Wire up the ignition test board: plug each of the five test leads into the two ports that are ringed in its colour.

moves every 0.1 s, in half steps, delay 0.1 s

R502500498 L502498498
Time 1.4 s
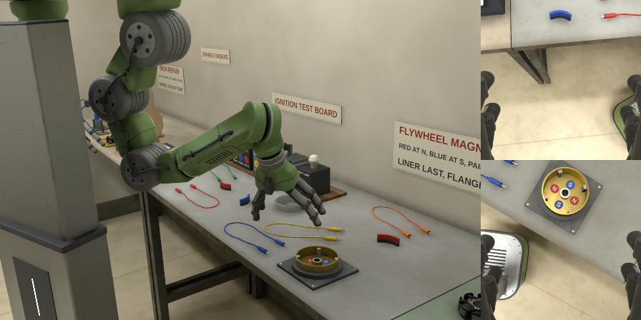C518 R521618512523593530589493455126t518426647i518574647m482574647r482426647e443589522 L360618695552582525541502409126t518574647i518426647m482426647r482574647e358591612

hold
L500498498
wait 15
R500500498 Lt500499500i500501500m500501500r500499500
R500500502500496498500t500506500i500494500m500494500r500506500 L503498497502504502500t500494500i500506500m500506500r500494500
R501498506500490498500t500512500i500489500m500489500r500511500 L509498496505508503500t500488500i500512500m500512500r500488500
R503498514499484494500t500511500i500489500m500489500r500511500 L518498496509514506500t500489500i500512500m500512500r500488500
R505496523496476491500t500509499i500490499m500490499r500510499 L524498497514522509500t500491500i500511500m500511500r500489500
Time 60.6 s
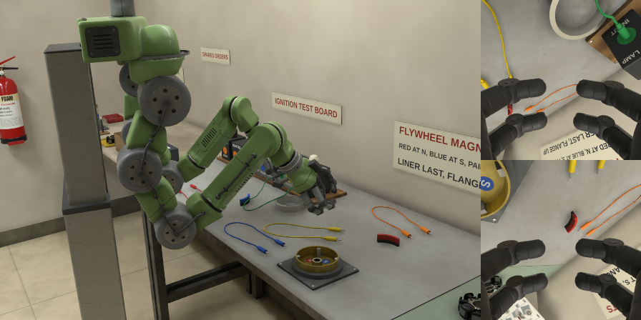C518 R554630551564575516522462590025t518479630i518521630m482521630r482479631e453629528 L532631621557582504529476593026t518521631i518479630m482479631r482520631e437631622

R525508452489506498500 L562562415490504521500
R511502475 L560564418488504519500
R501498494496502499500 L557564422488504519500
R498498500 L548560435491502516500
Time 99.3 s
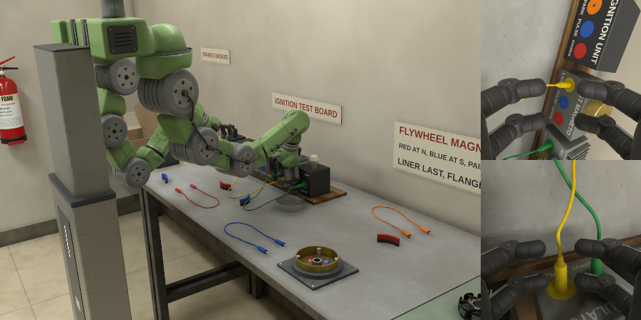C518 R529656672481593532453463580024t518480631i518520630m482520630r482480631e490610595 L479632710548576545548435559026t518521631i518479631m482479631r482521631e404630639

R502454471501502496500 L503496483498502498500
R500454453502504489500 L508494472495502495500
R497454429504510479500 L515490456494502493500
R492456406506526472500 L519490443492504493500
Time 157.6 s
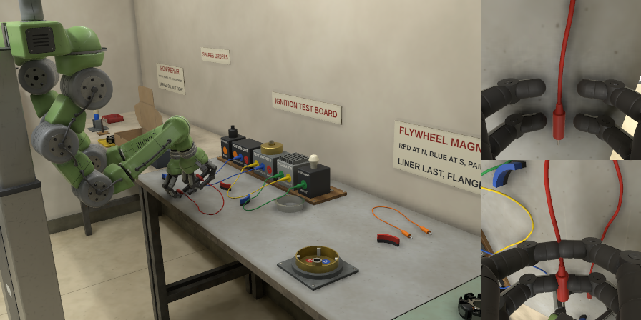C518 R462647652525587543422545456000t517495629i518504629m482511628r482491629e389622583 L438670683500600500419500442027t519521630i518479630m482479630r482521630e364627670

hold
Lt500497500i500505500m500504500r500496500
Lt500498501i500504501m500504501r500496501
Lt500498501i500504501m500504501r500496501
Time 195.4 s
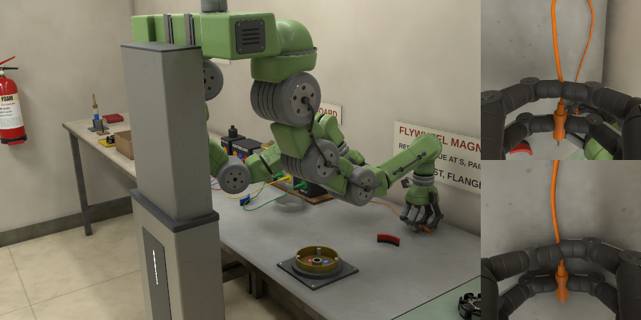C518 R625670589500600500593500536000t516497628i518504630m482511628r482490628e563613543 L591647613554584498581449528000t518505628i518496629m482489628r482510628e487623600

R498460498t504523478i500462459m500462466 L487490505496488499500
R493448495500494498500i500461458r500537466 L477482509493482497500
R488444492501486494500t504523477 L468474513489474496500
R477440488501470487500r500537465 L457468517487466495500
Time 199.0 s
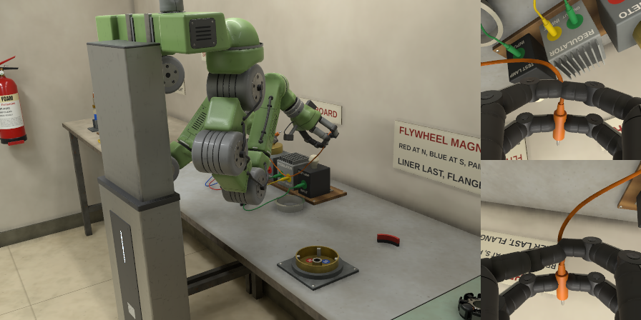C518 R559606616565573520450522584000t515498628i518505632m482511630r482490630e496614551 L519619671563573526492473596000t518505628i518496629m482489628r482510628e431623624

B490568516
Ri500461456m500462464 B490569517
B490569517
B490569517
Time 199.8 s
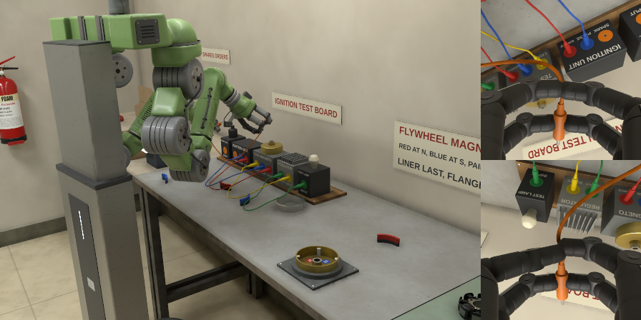C518 R512606668563573526443522579000t515497628i518505632m482511630r482490630e457614597 L468619719560573532483473595000t518505628i518496629m482489628r482510628e385623663

B492555513
B493551512
B493546511
B494541510
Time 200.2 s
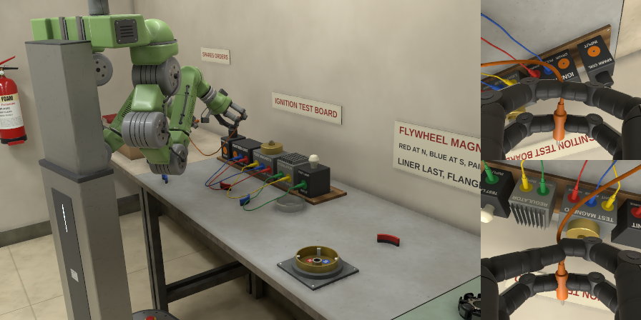C518 R492606688562573528440522577000t515497628i518505632m482511630r482490630e439614615 L446619737559573534479473594000t518505628i518496629m482489628r482510628e364623678

B495536509
B496529507
B497522505
B498516504
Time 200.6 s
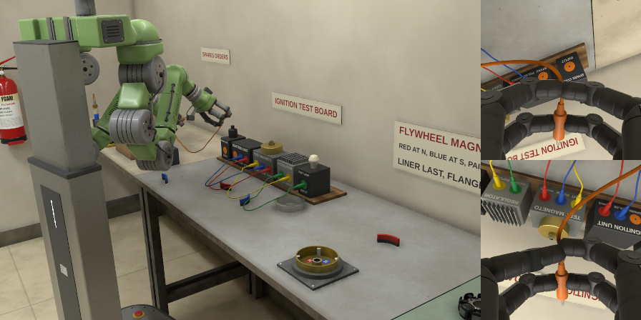C518 R479606699562573529438522575000t515497628i518505632m482511630r482490630e427614626 L432619747558573536477473593000t518505628i518496629m482489628r482510628e351623688

B499509502
hold
hold
hold
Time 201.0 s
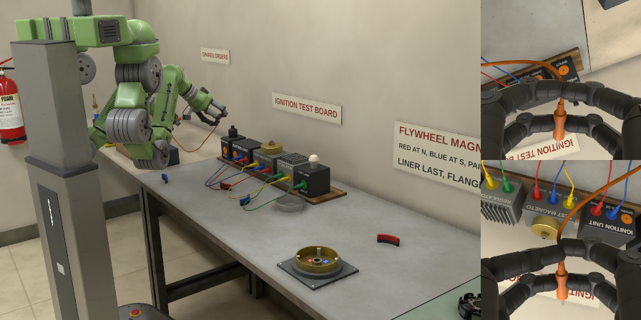C518 R477606702561573530437522575000t515497628i518505632m482511630r482490630e424614629 L429619749558573536477473593000t518505628i518496629m482489628r482510628e347623690

hold
hold
hold
hold
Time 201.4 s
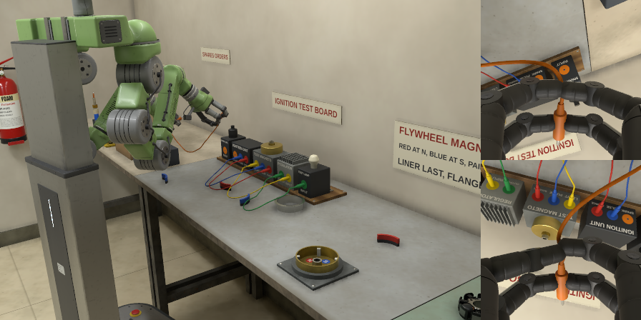C518 R477606701561573530437522575000t515497628i518505632m482511630r482490630e424614629 L429619749558573536476473593000t518505628i518496629m482489628r482510628e347623690

hold
hold
R503522503506496507500 L509508502492498502500
R506550509513492514500 L518522508483498506500
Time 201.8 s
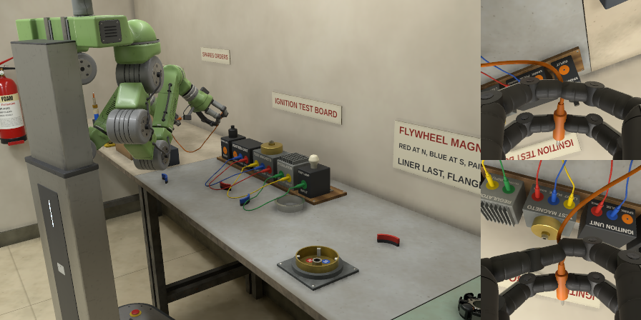C518 R477606701561573530437522575000t515497628i518505632m482511630r482490630e424614629 L429619749558573536476473593000t518505628i518496629m482489628r482510628e347623690

R510578516521490520500 L532546518470494512500
R512594520524486526500 L546564525459490517500
R512592520524486526500 L558576531449488521500
R510576516523488522500 L562580532446488524500
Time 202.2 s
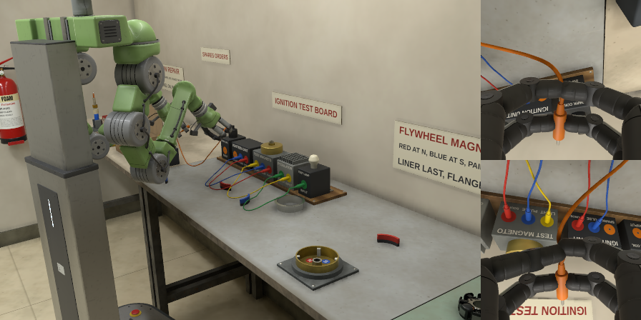C518 R479624706545576546429500571000t515497628i518505632m482511630r482490630e423623625 L437631753548586519473495596000t518505628i518496629m482489628r482510628e357622698

R504544509515494513500 L562582532446486526500
R500516502 L560582532446484526500
L562578534450486527500
R498500498500498500500 L560572534458488525500
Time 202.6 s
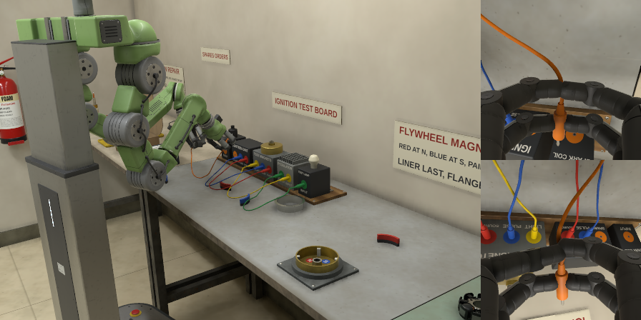C518 R480632708538575554427488567000t515497628i518505632m482511630r482490630e420627621 L451649759530594485461526588000t518505628i518496629m482489628r482510628e376617716

L551550528471490518500
L539530520482494510500
L525512513493496504500
L512502508500498500500
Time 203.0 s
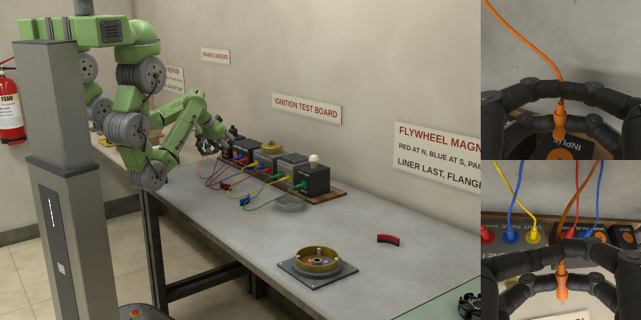C518 R480632708537575554427488567000t515497628i518505632m482511630r482490630e420627620 L460658764519593468452537580000t517505628i518496629m482489628r482510628e392608731

hold
L500500500
hold
hold
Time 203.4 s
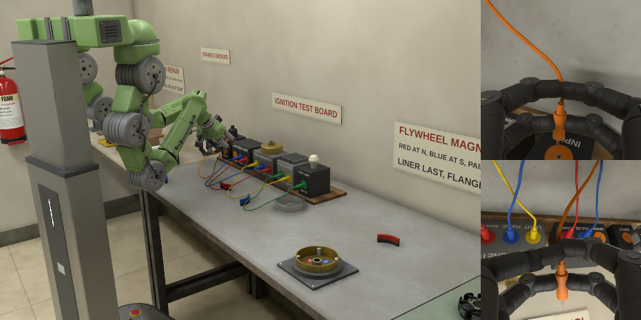C518 R480632708537575554427488567000t515497628i518505632m482511630r482490630e420627620 L462659765519593468452537579000t517505628i518496629m482489628r482510628e393607733

hold
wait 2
L500498498
L502498502500498500500
L507498505
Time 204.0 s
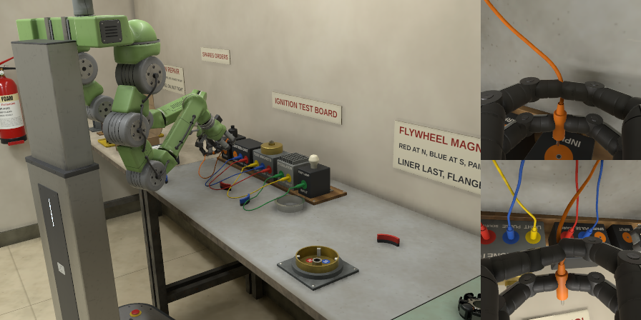C518 R480632708537575554427488567000t515497628i518505633m482511630r482490630e420627620 L462659765519593468452537579000t517505628i518496629m482489628r482510628e393607732

L509498504500498500500
L509498504500496500500
L507498505
L507498505
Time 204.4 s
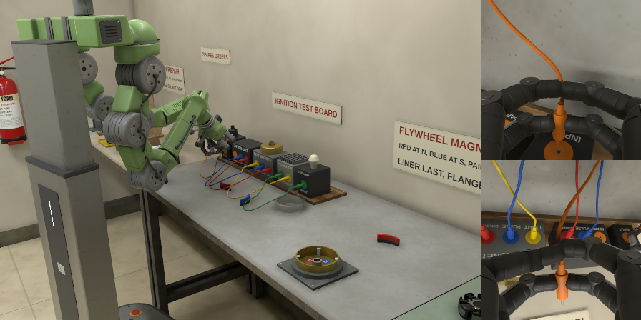C518 R480632708537575554427488567000t515497628i518505633m482511630r482490630e420627620 L464659766520593468450537578000t517505628i518496629m482489628r482510628e395606734

L507498505
L507498505
L507498505
L507498505
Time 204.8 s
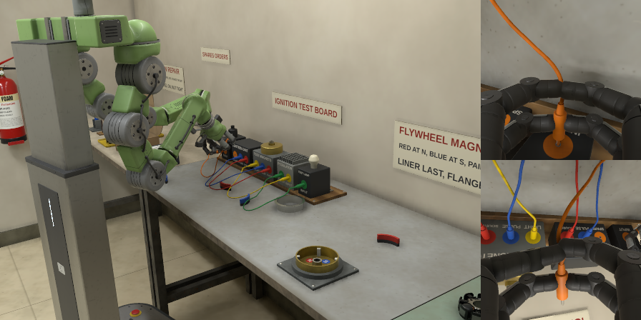C518 R480632708537575554427488567000t515497628i518505633m482511630r482490630e420627620 L466659767520593468450537578000t517505628i518496629m482489628r482510628e396605735

L509498504
L511498506
L512496510
L512498508
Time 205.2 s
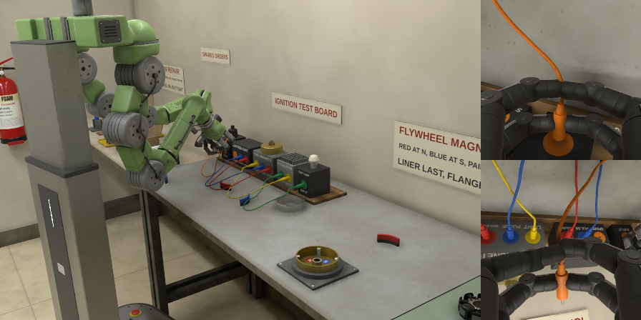C518 R479632708537575554427488567000t514497628i518505633m482511630r482490630e420627620 L467659768520593468449537578000t517505628i518496629m482489628r482510628e398603736

L514496509
L517496511
L519496512i500534464
L522496516
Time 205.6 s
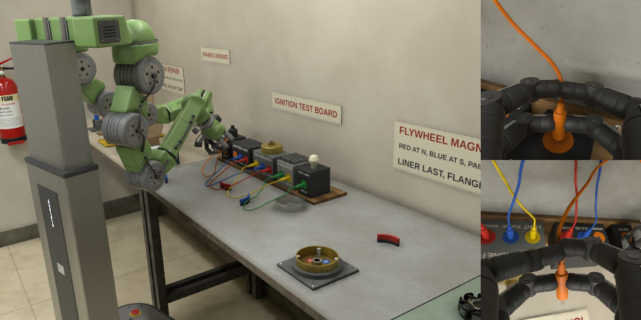C518 R479632708537575554427488567000t514497628i518505633m482511630r482490630e420627621 L468659768520593468449538577000t517505628i518496629m482489628r482510628e399602737

L519498512
L502500502
hold
hold
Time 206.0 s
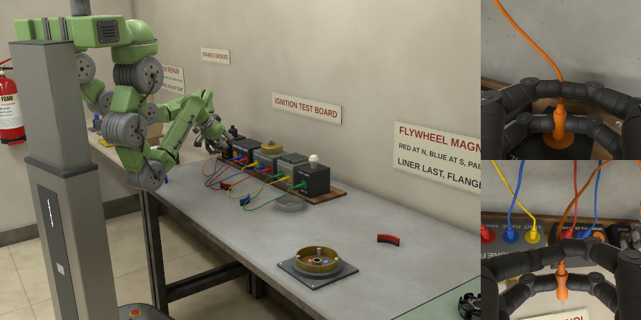C518 R479632707537575554427488567000t514497628i518505633m482511630r482490630e420627620 L469659769521593469450537578000t517505628i518496629m482489628r482510628e399602737

hold
hold
hold
hold
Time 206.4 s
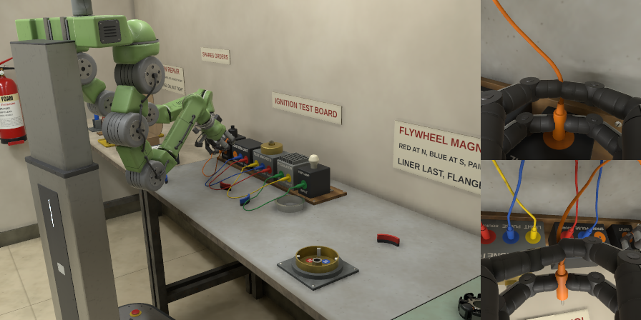C518 R480632708537575554427488567000t514497628i518505633m482511630r482490630e420627621 L469659769521593469449538578000t517505628i518496629m482489628r482510628e399602737

L502500500500500500500
hold
hold
hold
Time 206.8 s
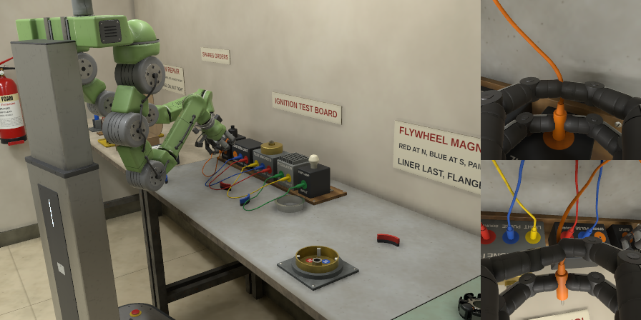C518 R480632708537575554427488567000t514497628i518505633m482511630r482490630e420627621 L469659769521593469449538578000t518505628i518496629m482489628r482510628e399603737

Lt501478481i500533466m500534471r500466470
Lt501486489i500524479m500525482r500475482
Lt501503498i500502495m500506496r500495496
Lt500514503i500486501m500492502r500509502
Lt500516503i500482501m500490502r500511502
Lt500515504i500482502m500490503r500511503
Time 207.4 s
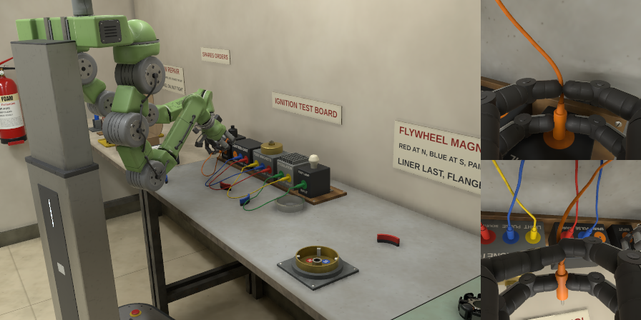C518 R480632708537575554427488567000t514497629i518505633m482511630r482490630e420627620 L469659769521593469449538578007t518513629i518490629m482486629r482513629e399602737

Lt500505500i500492501m500495501r500506501
Lt500500499i500499501m500499501r500501501
L496496499t500498499m500501500r500499500
L496492501i500502500
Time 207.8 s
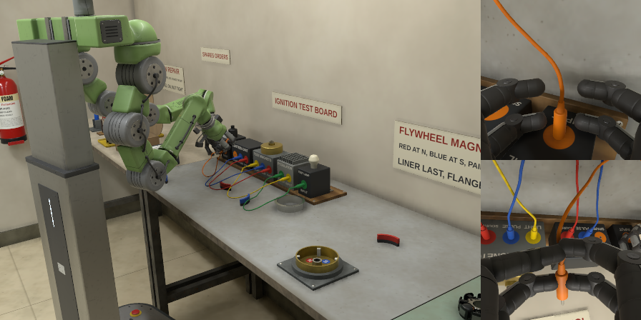C518 R480632708537575554427488567000t514497629i518505633m482511630r482490630e420627620 L469659769521593469449538578027t518521630i518479631m482479631r482521631e399602737

L497486505500502502500t500499500
L493476508
L488466509
R496500501498500500500i500461455 L481460508
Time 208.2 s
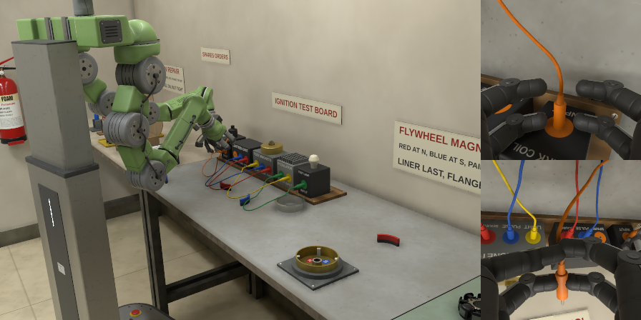C518 R480632708537575554427488567000t514497629i518505633m482511630r482490630e420627620 L468655770520593469450537578025t518520630i518480631m482480631r482520631e399601738

R493504506494502501500 L478454511506498499500
R492514520487506505500 L468452515518496496500
R487524537477510509500 L454452516527496492500
R481534557466514513500 L441446519537492490500
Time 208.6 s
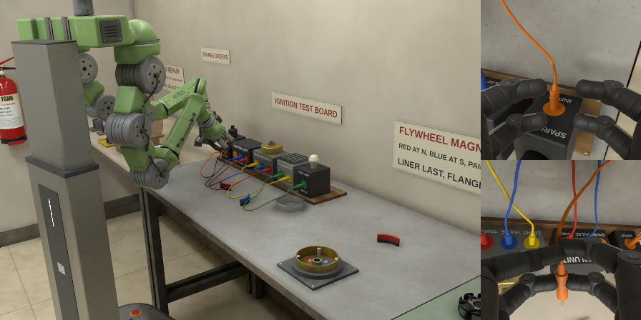C518 R479634710537579550428490569000t514497629i518505633m482511630r482490630e422627623 L464647773522594475449533579025t518520630i518480631m482480631r482520631e396601736

R478542570457516517500 L431442523544488487500
R475544577452518516500 L426440526548484486500
R475546577452520514500 L426440526550482485500
R475550575452522514500 L426440526550480483500
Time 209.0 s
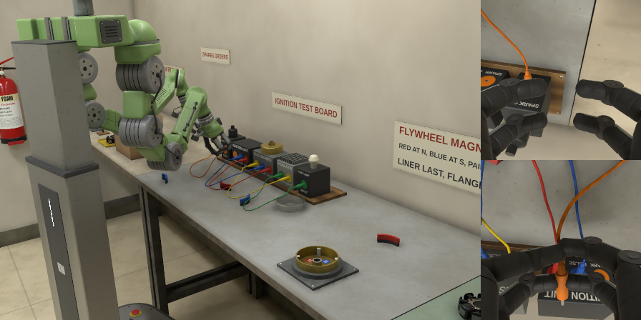C518 R474645725531594515439507579000t514497629i518505633m482511630r482490630e431620646 L449633780533594511443510582025t518520630i518480631m482480631r482520631e382610725

R476550572453520512500 L430442525545480482500
R486544568457518509500 L441450521537484482500
R494538560463514508500 L454462516528486486500
R504528546475510505500e520428596 L471476508516488490500
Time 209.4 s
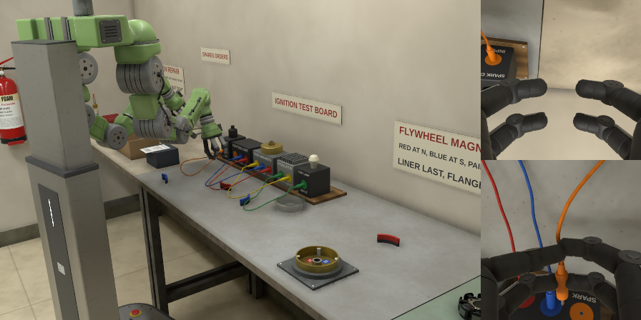C518 R470654740523595479449530581000t514497629i518505633m482511630r482490630e436606676 L435622786541580543433495574025t518520630i518480631m482480631r482520631e370618714

R509520533486506503500 L486486503509490492500
R512512518494504501500
R513504505 L499498496
L499498496
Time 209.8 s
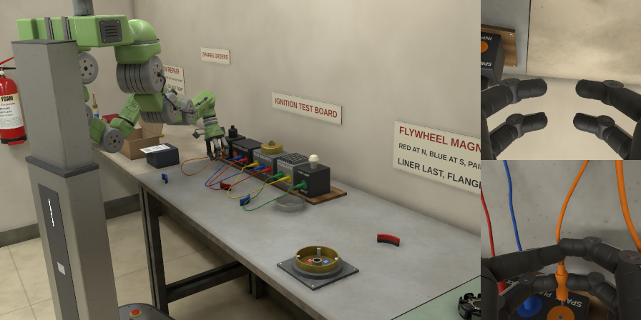C518 R472658747520592467452539579000t514497629i518505633m482511630r482490630e440593692 L432619788542576549429494570025t518520630i518480631m482480631r482520631e367620711

R503500497
hold
hold
hold
hold
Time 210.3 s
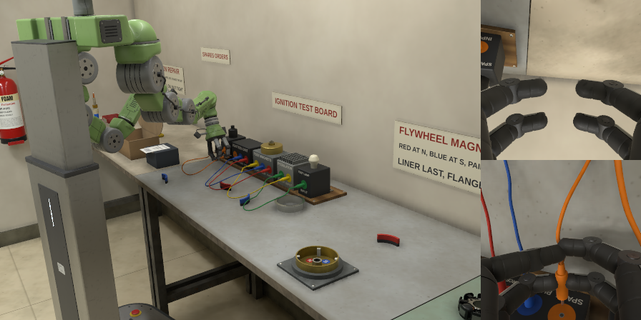C518 R472658747520593468452538579000t514497629i518505633m482511630r482490630e441593693 L432619787542576549429494570025t518520630i518480631m482480631r482520631e367620711

L501498496
R501498494
L501498496
hold
hold
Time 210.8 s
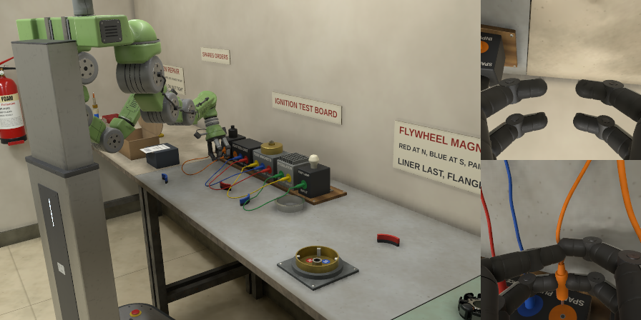C518 R473658746520593468452538579000t514497629i518505633m482511630r482490630e441594692 L432619787542576549429494570025t518520630i518480631m482480631r482520631e367620711

hold
R502498498
R506498501
R509496502
R509496502
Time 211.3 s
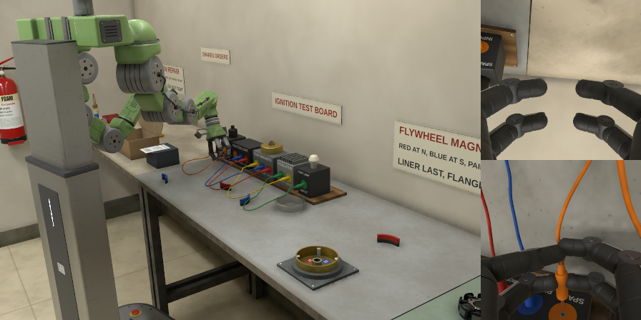C518 R473658747520593468452538579000t514497629i518505633m482511630r482490630e441593693 L432619787542576549429494570025t518520630i518480631m482480631r482520631e367620711

R509498502
R509498504
R509498502
R511498502502500500500
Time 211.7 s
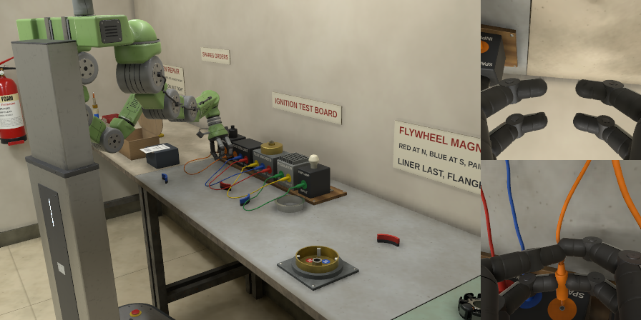C518 R475658748520593467452538579000t514497629i518505633m482511630r482490630e442591694 L432619787542576549429494570025t518520630i518480631m482480631r482520631e367620711

R509498502
R509498502
R509498502
R511498504
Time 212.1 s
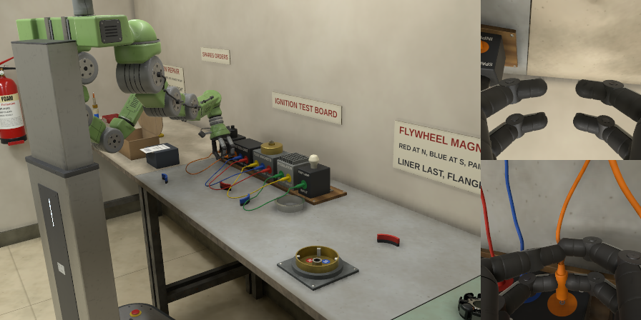C518 R477658749519593468452537579000t514497629i518505633m482511630r482490630e443589696 L432619787542576549429494570025t518520630i518480631m482480631r482520631e367620711

R513496505 L502498498
R513498503
R515496505
R516496507
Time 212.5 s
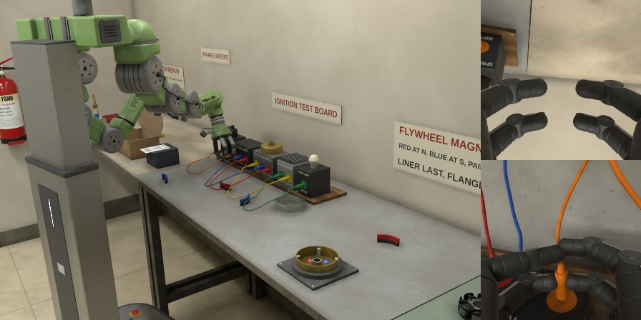C518 R478658750519593468452538580000t514497629i518505633m482510630r482490630e445587697 L432619787542576549429494570025t518520630i518480631m482480631r482520631e367620711

R516498507
R518496506
R520496508
R502502502500500500500
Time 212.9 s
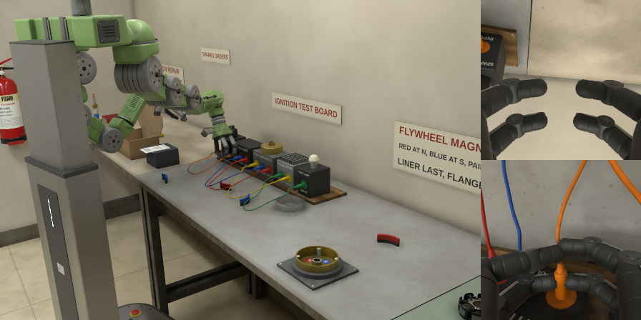C518 R479658751519593468453538580000t514497629i518505633m482510630r482490630e446582700 L432619786542576550429494570025t518520630i518480631m482480631r482520631e367620711

hold
hold
R504500499
Rm500464465
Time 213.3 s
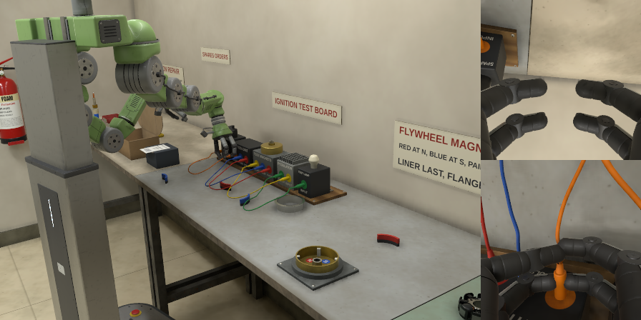C518 R479658751519593468453537580000t514497629i518505633m482509630r482489630e445583700 L433619787542576549429494570025t518520630i518480631m482480631r482520631e367620711

Rr500538464
R500500500500500500500
hold
hold
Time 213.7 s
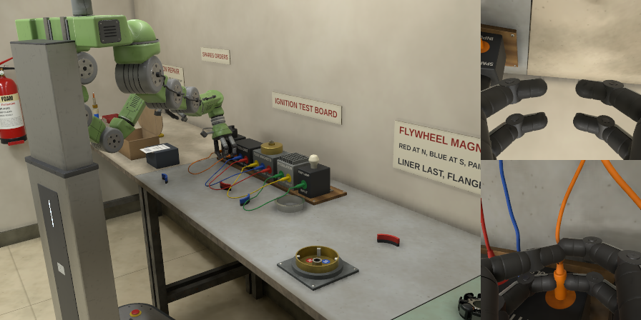C518 R479658751520593468454537581000t514497629i518505633m482509630r482489630e445584699 L433619787542576549429494570025t518520630i518480631m482480631r482520631e367620711

hold
Ri500462456
Rt505521480i500464461m500466470r500535469
Rt505520483i500465466m500468474r500533473
R500498502t505518484i500467468m500470476r500532475
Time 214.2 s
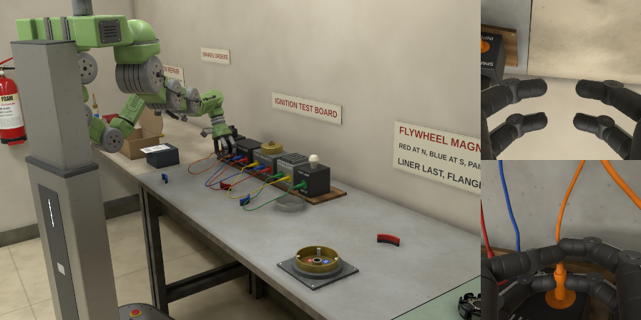C518 R479658751520593468454537581000t514498628i518505633m482509630r482489630e445584699 L432619787542576549429494570025t518520630i518480631m482480631r482520631e367620711

R500496502498496502500t504518484i500467468m500471477r500532476
R499486504r500531477
R494472509t499518486i500470473m500473481r500529480
R488460513t499516489i500475479m500477485r500525484
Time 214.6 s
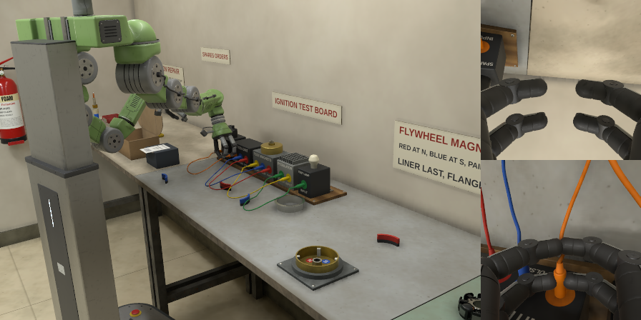C518 R479657751519593468453538580000t519495631i518505634m482509631r482489632e445583699 L433619787542576549429494570025t518520630i518480631m482480631r482520631e367620711

R485448515t500512492i500480484m500483488r500520487
R483444516t500509494i500484488m500487490r500516489
R483462508t500509494i500486490m500495496r500508495
R486472503t500508494i500489491m500497498r500505497
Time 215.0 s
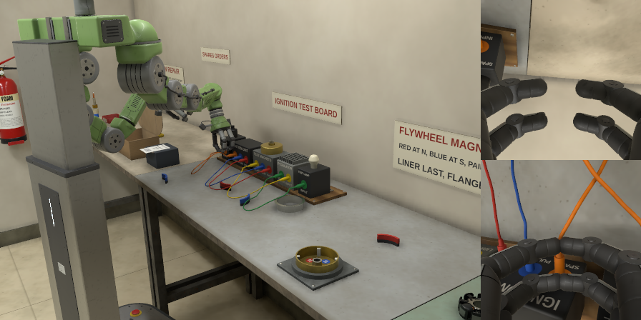C518 R478651754520593468452538579000t518494634i518505635m482505629r482494630e444581700 L433619787542576549429494570025t518520630i518480631m482480631r482520631e367620711

Rt500501498i500498497m500499501r500502500
R496498493t500495498i500505497m500504501r500497500
Rt500490499i500509497m500510501r500492500
Rt500487499i500513498m500514500r500487499
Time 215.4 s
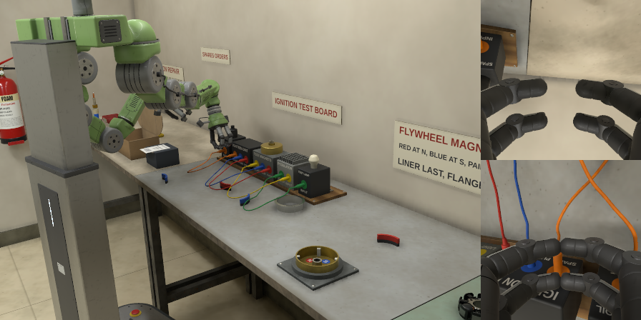C518 R476648755520593468452537579000t519492631i518508632m482507630r482492631e443580701 L432619787542576549429494570025t518520630i518480631m482480631r482520631e367620711

Rr500489500
hold
hold
Rt500499500
